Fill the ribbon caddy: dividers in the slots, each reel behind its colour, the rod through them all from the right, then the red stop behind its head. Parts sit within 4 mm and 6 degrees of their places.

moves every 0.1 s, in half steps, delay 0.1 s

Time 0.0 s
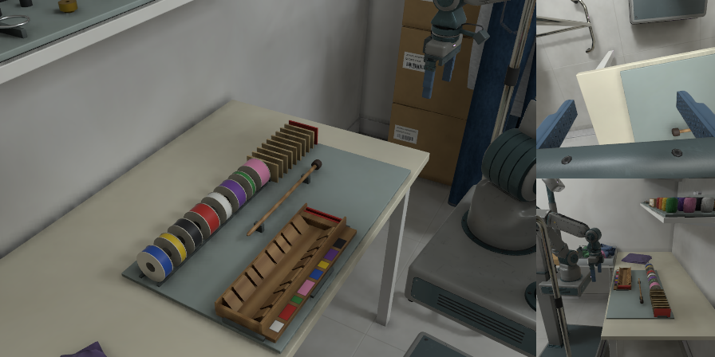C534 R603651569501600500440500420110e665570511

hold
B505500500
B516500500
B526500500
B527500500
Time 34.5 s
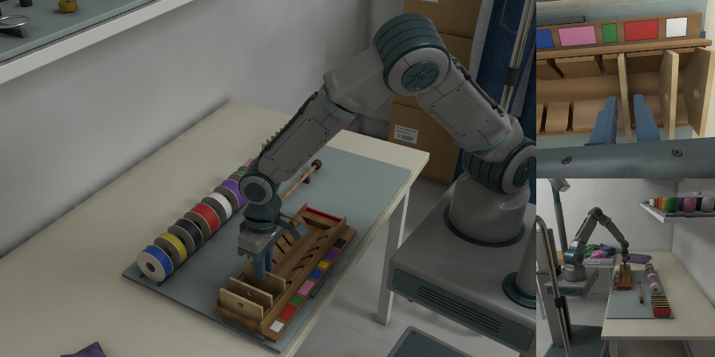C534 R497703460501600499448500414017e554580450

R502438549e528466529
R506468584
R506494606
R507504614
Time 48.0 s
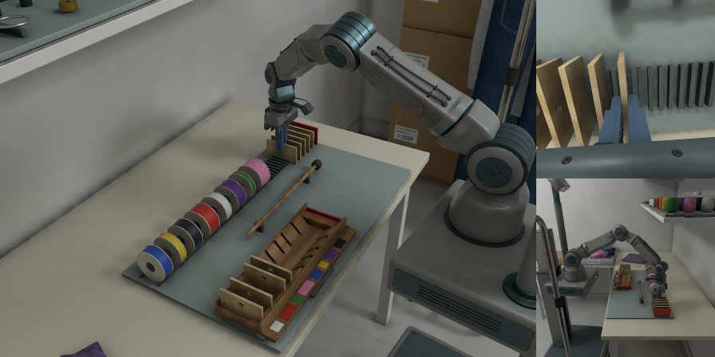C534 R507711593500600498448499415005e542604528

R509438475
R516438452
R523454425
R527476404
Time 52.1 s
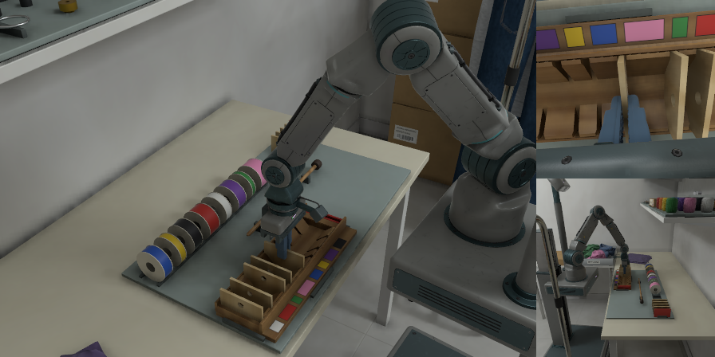C534 R507708478502600499448500415005e553576460

hold
R500496500
R500480500
R501458502
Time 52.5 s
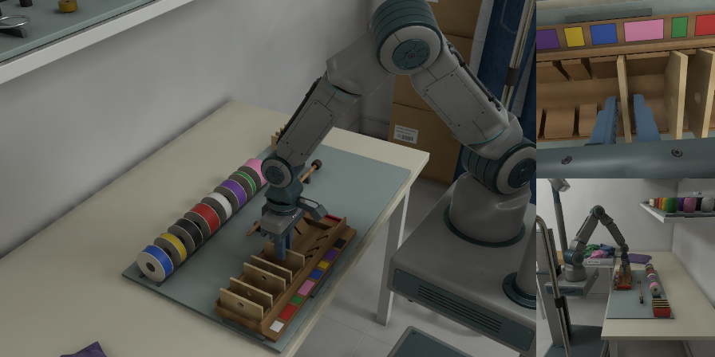C534 R507706477502600499448500415017e554575460

R503436510
R502428526
R502450559
R502482592
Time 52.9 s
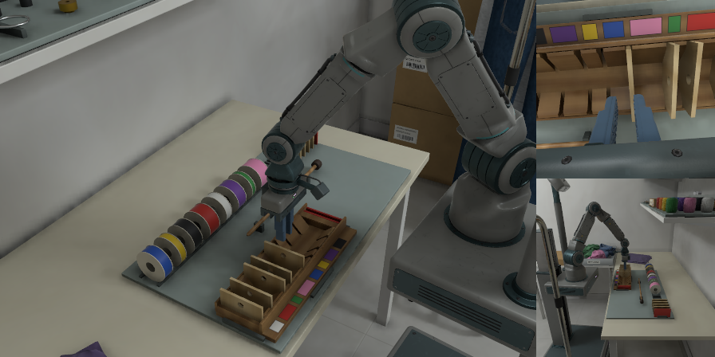C534 R508693483501600499448500414017e562569463

R503502609
R504504610
R503504609e475512547
R503504609
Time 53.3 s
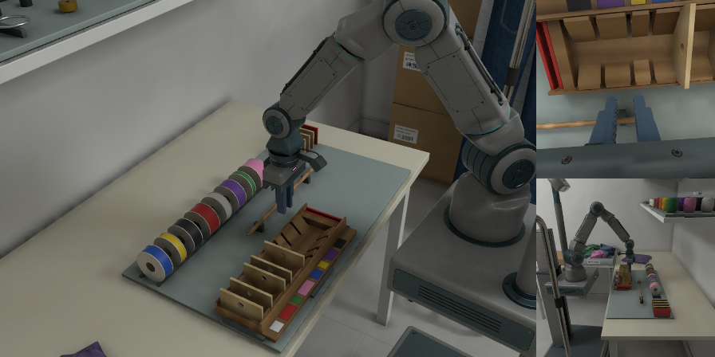C534 R508694506501600499448500415017e557570475

R503504609
R503504609
R503504609
R503504606
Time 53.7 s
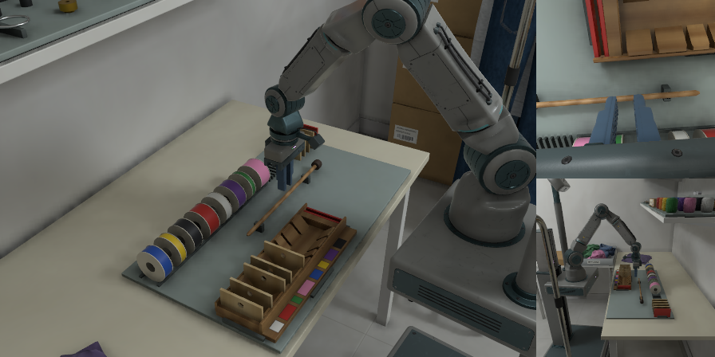C534 R508695529501600498448499415017e552573487

R504504608
R504504608e478528557
R503504609e479532559
R502504607e482534562
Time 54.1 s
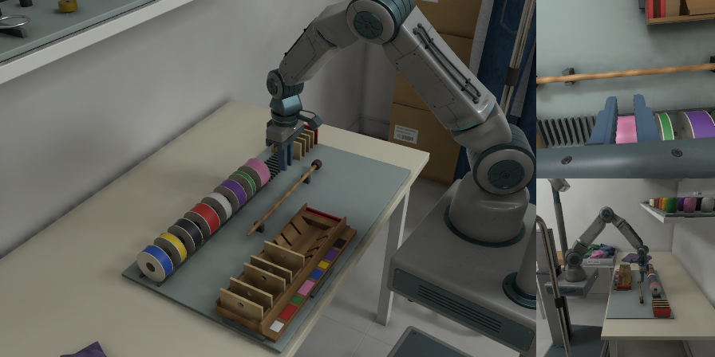C534 R509696552501600498448499415017e548579500

R503504609e486536564
R503504609
R503504606
R503506606
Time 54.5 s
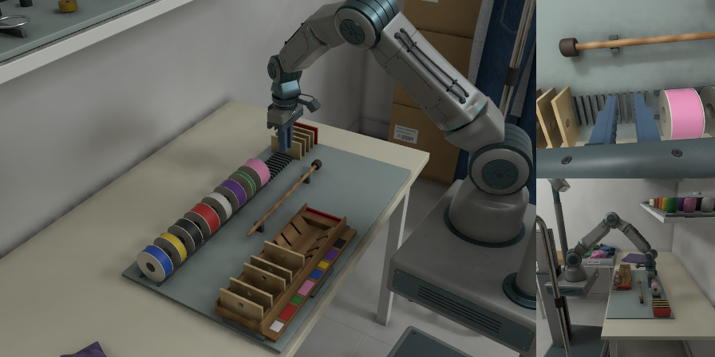C534 R509697575501600498448499415017e546587514

R502510602
R502516594
R503518576500500500500
R503518556
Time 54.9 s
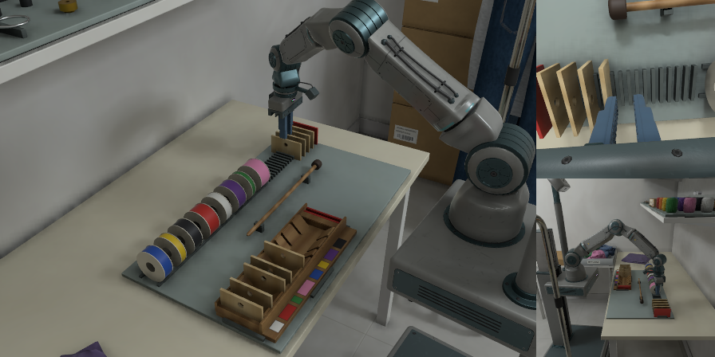C534 R510700595501600497448498415017e545598528

R500512530
R499508508
hold
hold
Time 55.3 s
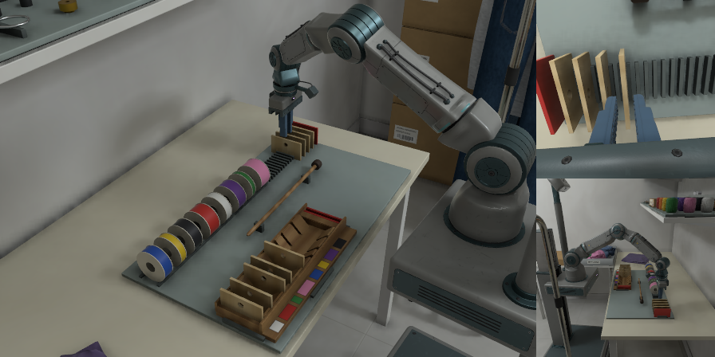C534 R510702599501600498448498415017e545601531

hold
R501520502
R500538503
R500546503
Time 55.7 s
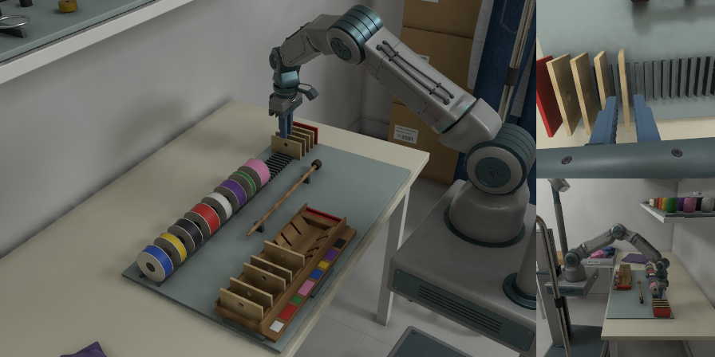C534 R510706599501600498448498415017e544603532

R500538500e488522504
R499522498
R499508498
hold
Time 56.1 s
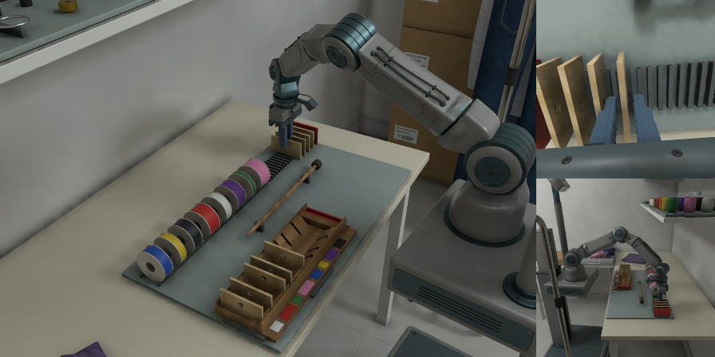C534 R510711599501600498448498415017e543606532

R501498502500500500483
R500500500
hold
hold
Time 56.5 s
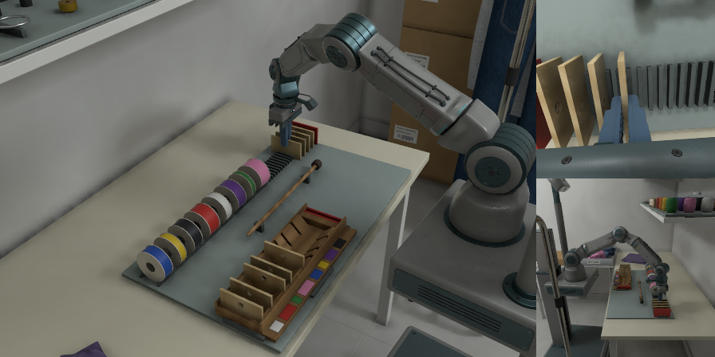C534 R510711599501600498448498415005e543606532

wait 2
R500480500
R504460495
R511448471
R519452445
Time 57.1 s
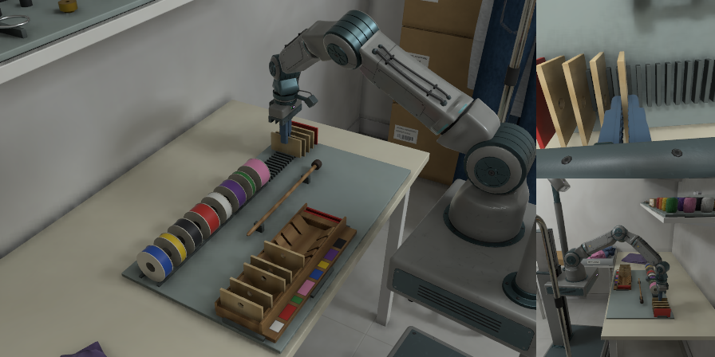C534 R510707599501600498448498415005e544604531

R523464422500500500500
R525480405
R521492396
R514492393
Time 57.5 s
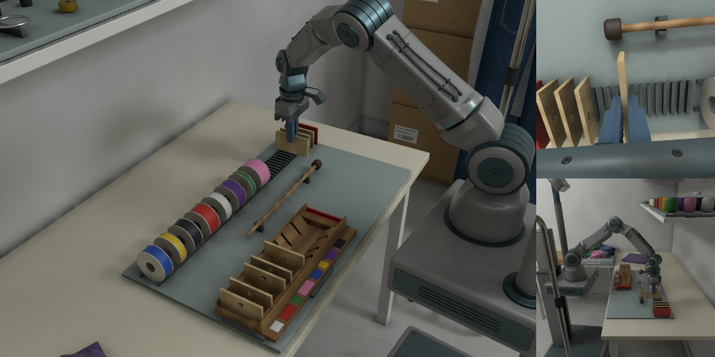C534 R515699583500600498448499415005e547589520

R506492392e509458430
R500492392
R496492392
R495492395
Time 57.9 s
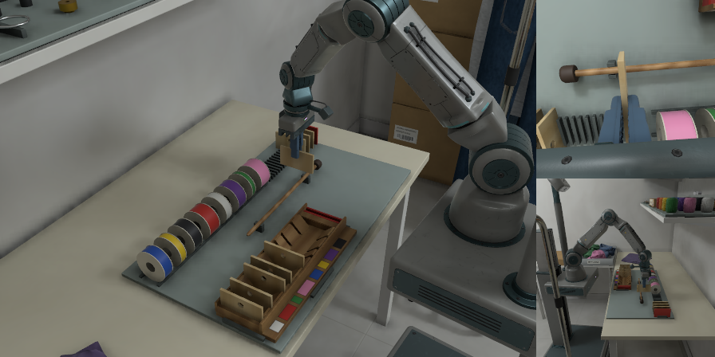C534 R516698557501600498448499415005e551578502

R492492395
R491494393
R493492392
R493492392
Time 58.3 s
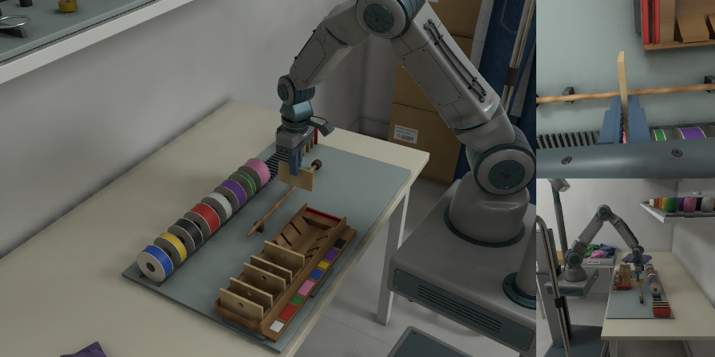C534 R515696538501600499448499415005e553573492

R493492392e520482437
R491494393
R493494392
R494494394
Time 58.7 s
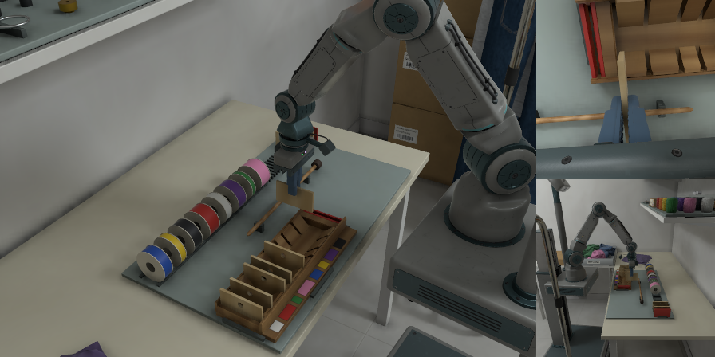C534 R513694512501600499448500415005e559568476

R495500398
R495508405
R497514424
R499516443
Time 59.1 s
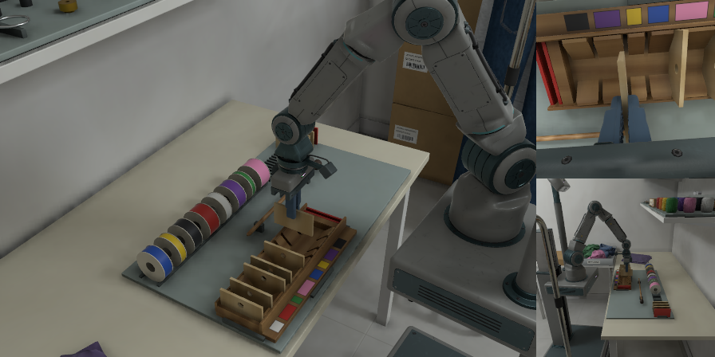C534 R512695491502600499448500415005e562568467

R501512469
R500508490
hold
hold
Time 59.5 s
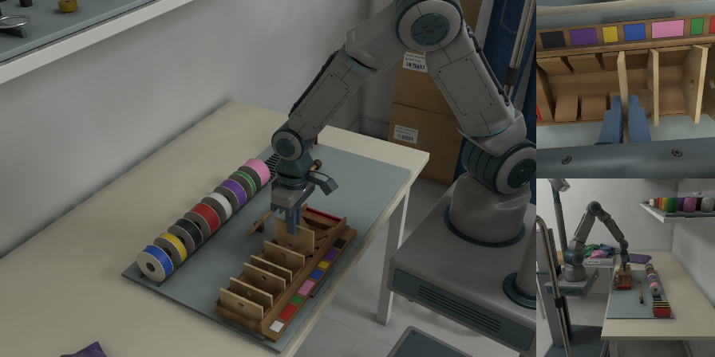C534 R512697486502600499448500415005e561569465

hold
R501510502
R500520503
R498522501
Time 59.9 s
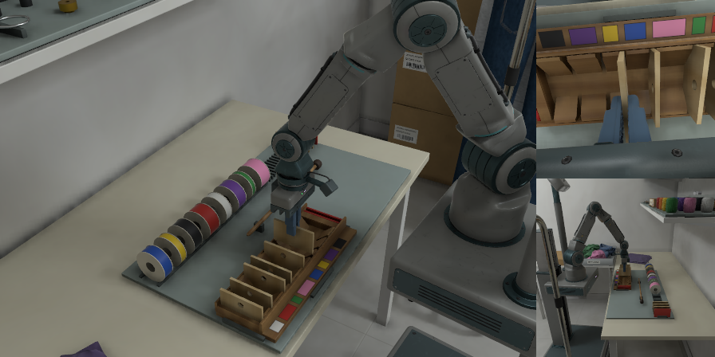C534 R512700486502600499448500415005e559570465

R497520500
R500524500
R500530500e479516496
R500526500
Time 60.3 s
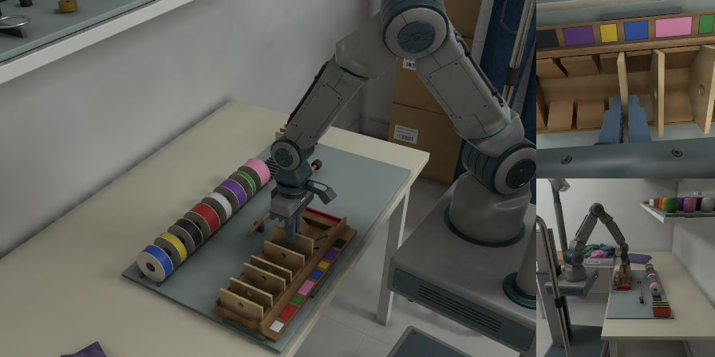C534 R512705486502600499448500415005e556572465

R500520500
R501510502
hold
hold
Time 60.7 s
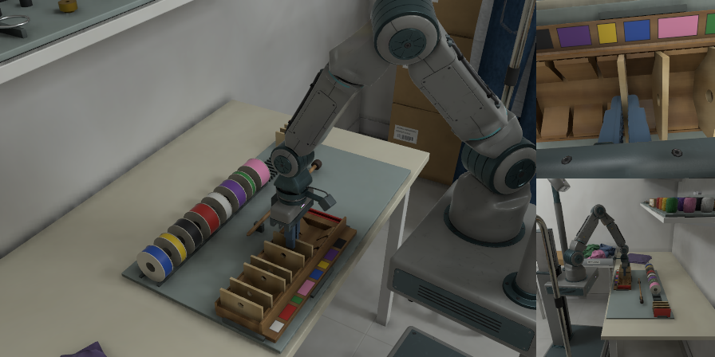C534 R512707486502600499448500415005e554574466

R500500500500500500512
hold
hold
hold
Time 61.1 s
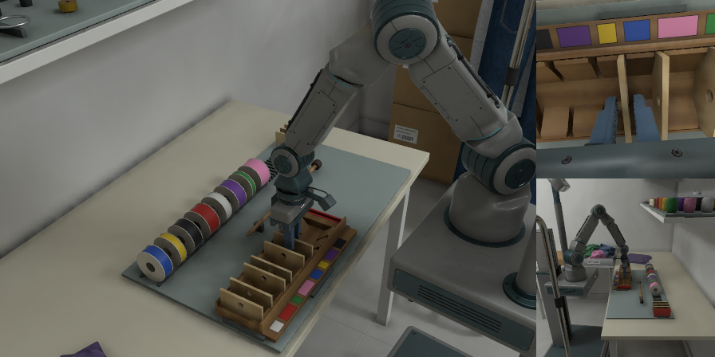C534 R512707486502600499448500415017e554574466

R500496500
R500478500
R501456502
R502434516
R502428536
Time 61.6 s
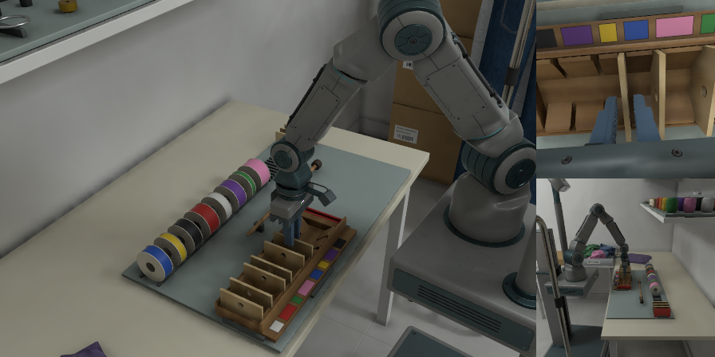C534 R512703486502600499448500415017e557571465

R501452570
R503486599
R501504616
R502506617e471514550
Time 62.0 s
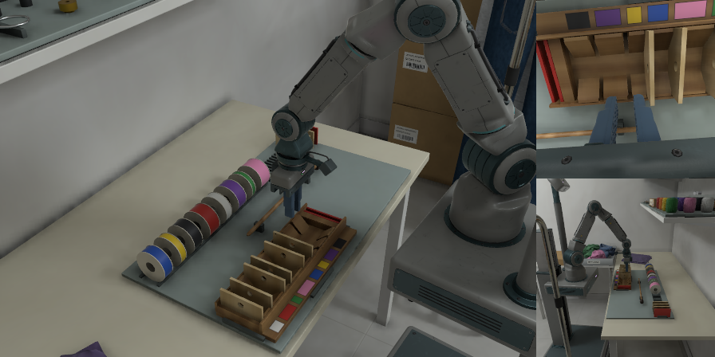C534 R512693502501600498448499415017e560568475

R503504616
R502504614
R501504616
R503506616
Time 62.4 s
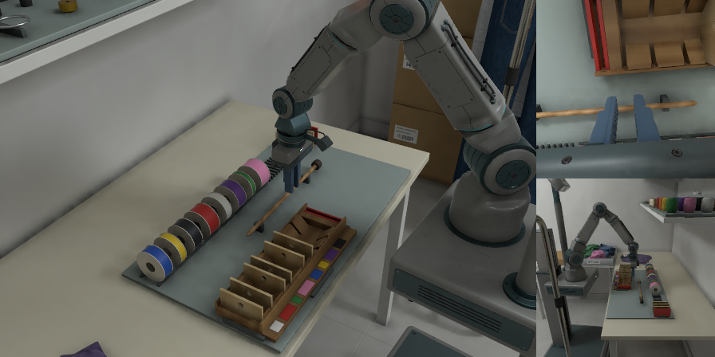C534 R513694527501600498448499415017e554572487

R502506614
R502504614
R502504614e478534560
R502504614
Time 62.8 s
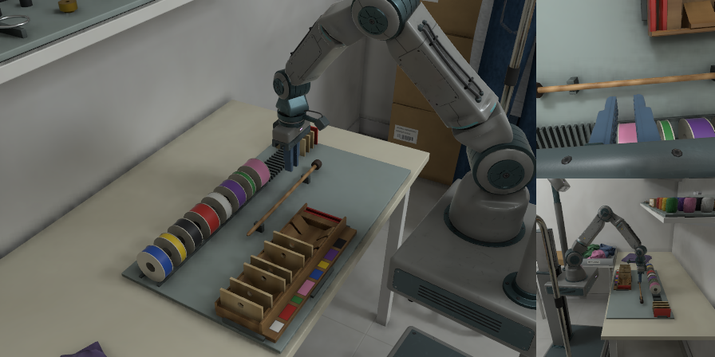C534 R513695548501600498448499415017e551576498

R502504614
R502504614
R502504614
R501506613
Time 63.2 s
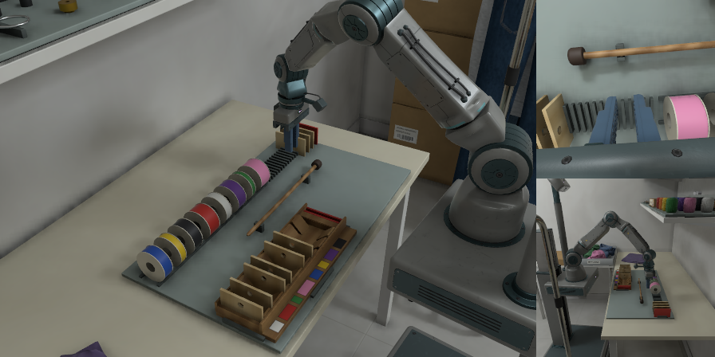C534 R513697576501600497448498415017e547587516

R501512610
R501516603
R501518583
R501518560
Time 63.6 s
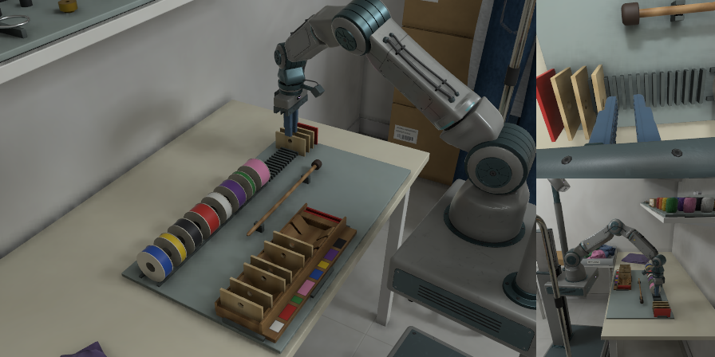C534 R513699598501600497448498415017e547599531

R500514533
R499508511
hold
hold
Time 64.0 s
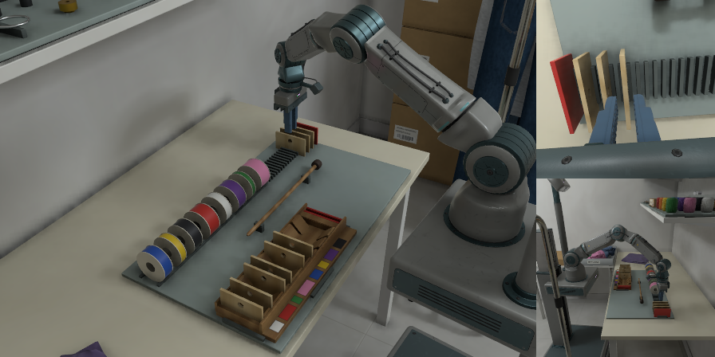C534 R513702604500600497448498415017e547603535

R500500500
hold
R500504500
R500518500e490514500
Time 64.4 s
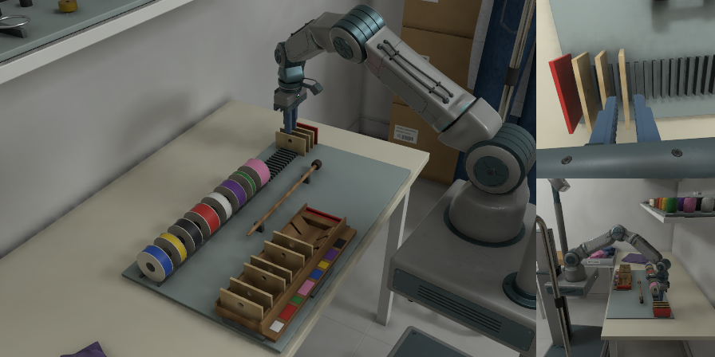C534 R513702604500600498448498415017e547603535

R500536503
R498542501
R500538500
R500522500
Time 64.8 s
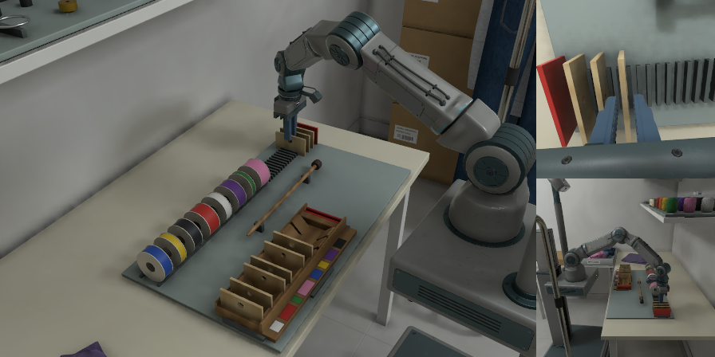C534 R513709604500600498448498415017e545606535

hold
R500500500
R502500499500500500483
hold
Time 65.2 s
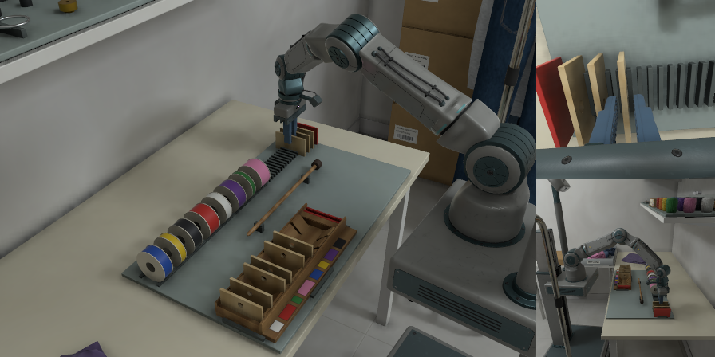C534 R513711604500600498448498415016e545608536

hold
hold
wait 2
R499476498
R500454493
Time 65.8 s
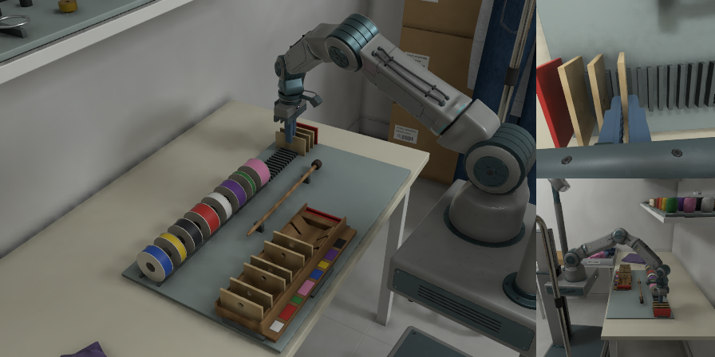C534 R513710604500600498448498415005e545607536

R502446463
R503454432
R502468405
R504484391
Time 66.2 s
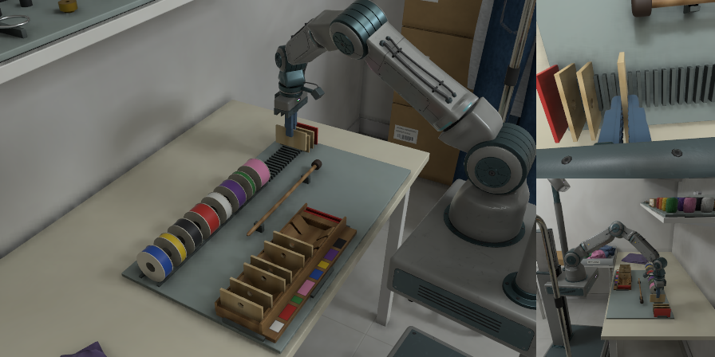C534 R514700592500600498448498415005e546594525

R502492385
R502492385e505450421
R502490385
R502490385
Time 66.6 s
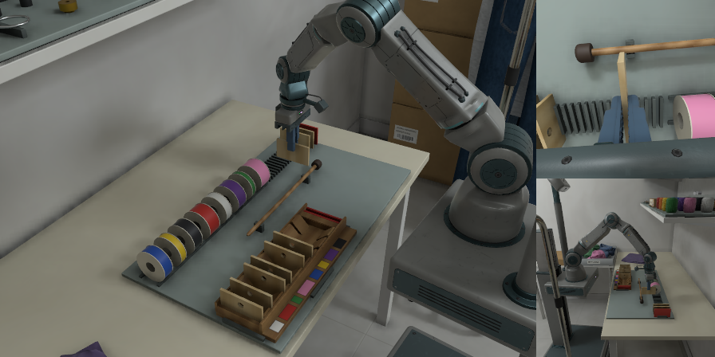C534 R514698570500600498448499415005e547585513

R503492386
R505492385
R502492385
R502490385
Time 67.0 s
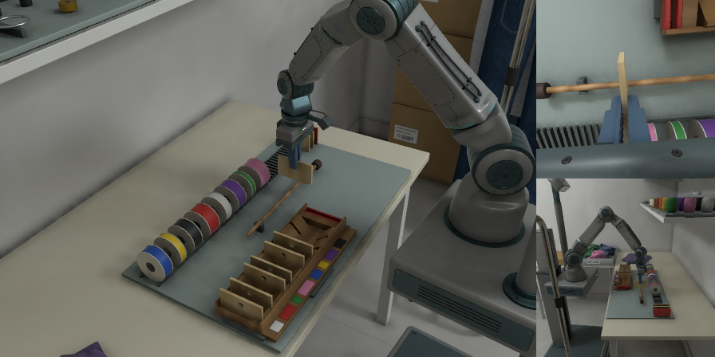C534 R515696546501600498448499415005e551576498

R502492385
R502492385
R502492385e527478434
R502492385
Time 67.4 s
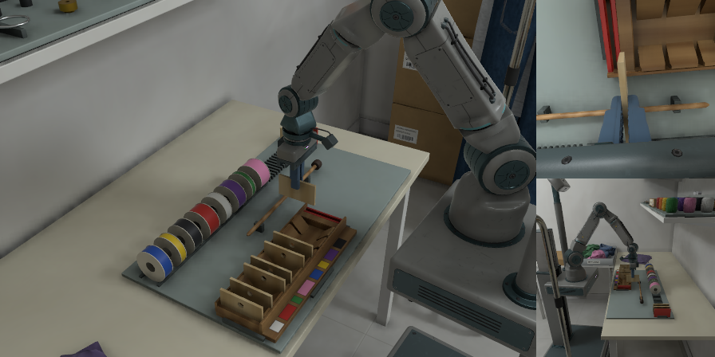C534 R516694518501600499448499415005e559569481

R502498388
R502506395
R503514415
R501516436
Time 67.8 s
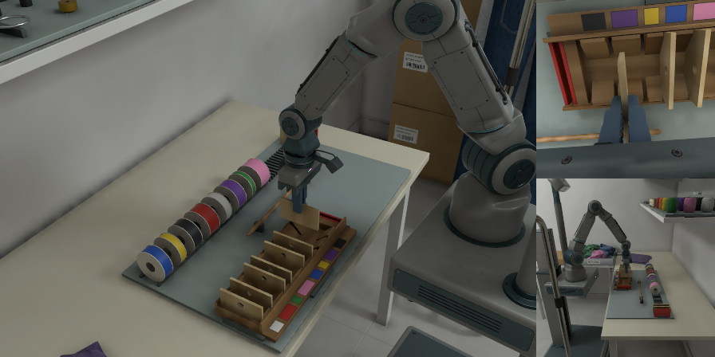C534 R516695496502600499448500415005e563567470

R500514467
R500510490
hold
hold
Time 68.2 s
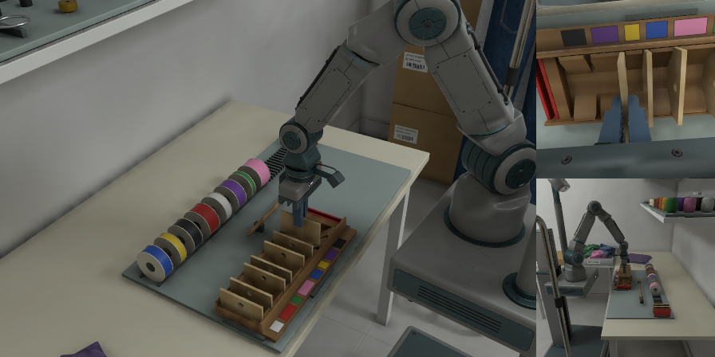C534 R516698492502600499448500415005e562568469

hold
R498508501
R498518501
R498522501
R501520502
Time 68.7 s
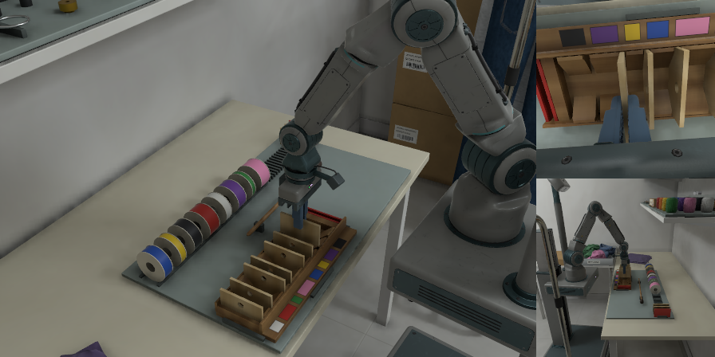C534 R516699492502600499448500415005e560569469

R501524502
R500530500
R500528500
R500520500
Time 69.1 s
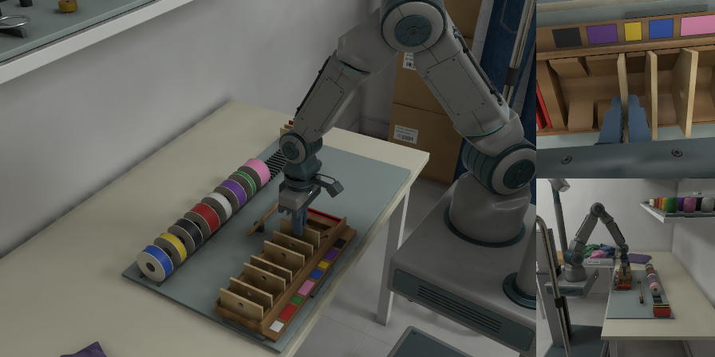C534 R516706492502600499448500415005e555572470

R500510500
hold
hold
R500500500500500500512
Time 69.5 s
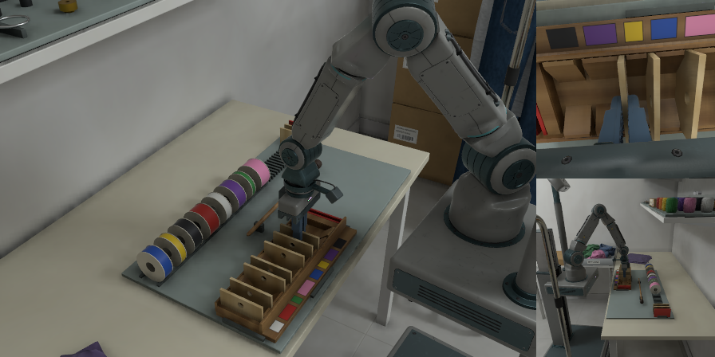C534 R516708492502600499448500415005e554573470

hold
hold
hold
R501496502
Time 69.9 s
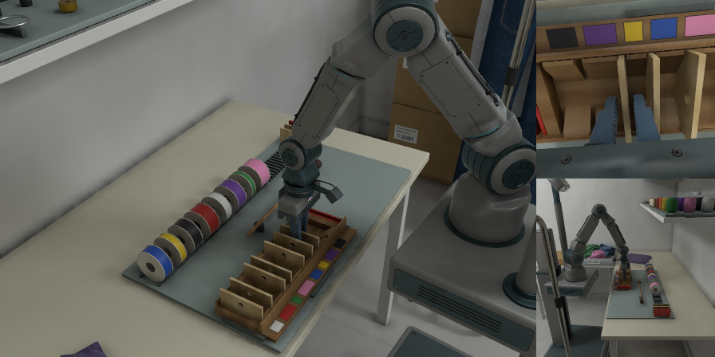C534 R516708492502600499448500415017e554573470

R501478502
R500456503
R501434514e545468493
R501428534e547468502
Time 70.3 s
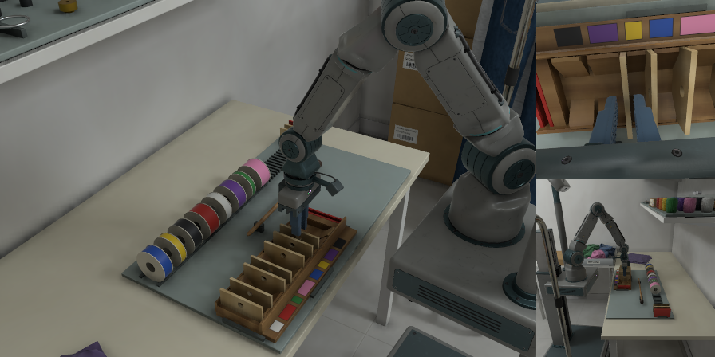C534 R516699494501600499448500415017e560568470

R501452567
R502484597
R501504616
R502506617
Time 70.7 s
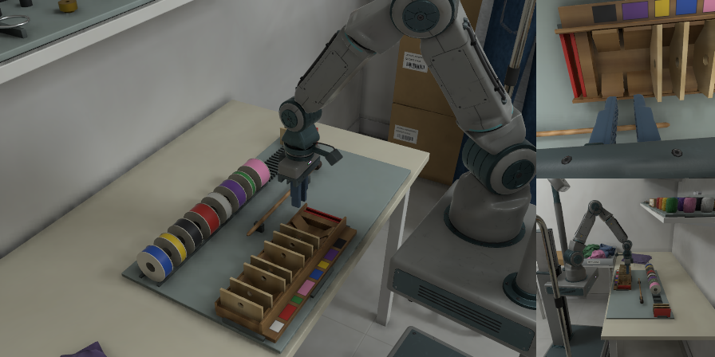C534 R516693509501600498448499415017e562567475

R502506614
R502504614
R502504614
R502504614e473528556
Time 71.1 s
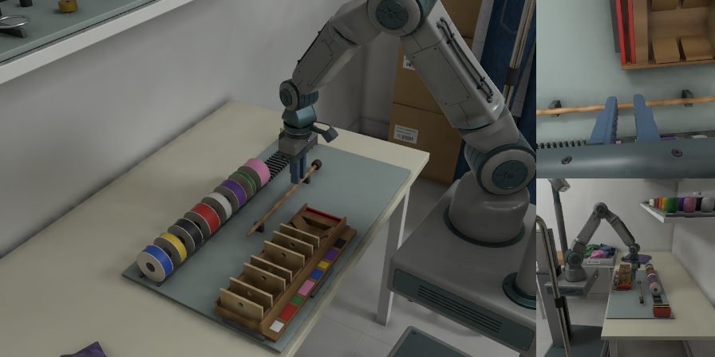C534 R516694533501600498448499415017e557570488

R501506613
R501506613
R502504614
R502504614
